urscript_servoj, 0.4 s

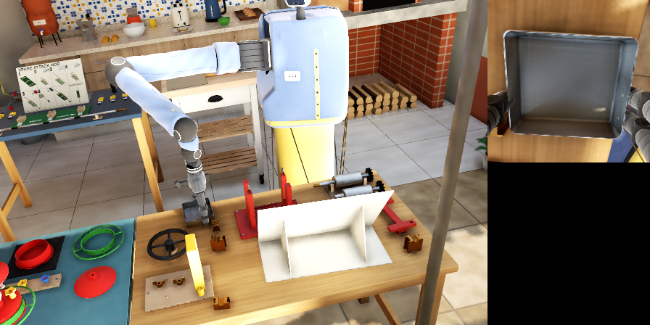R joints 108 68 -126 122 -70 -4 -57, 577 -448 33, 1 0 -100, -95 -31 0, 125, tips 0 -76 177, 15 72 178, -15 72 178. Torso joints 659. Base. Camera 1887 -82 1039, -85 -11 -52, -7 99 -11
servoj([1.8895, 1.1810, -2.1935, 2.1290, -1.2304, -0.0783, -0.9904])
rq_move(46)
set_thumb([0.000, -0.076, 0.177])
set_index([0.015, 0.072, 0.178])
set_middle([-0.015, 0.072, 0.178])
set_torso([0.659])
set_base([0.000, 0.000, 0.0000])

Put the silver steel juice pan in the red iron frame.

servoj([1.9571, 1.1870, -2.1761, 2.1742, -1.2918, -0.0300, -0.9482])
rq_move(71)
set_thumb([0.000, -0.061, 0.179])
set_index([0.015, 0.059, 0.179])
set_middle([-0.015, 0.060, 0.180])
set_base([0.000, 0.000, 0.0003])
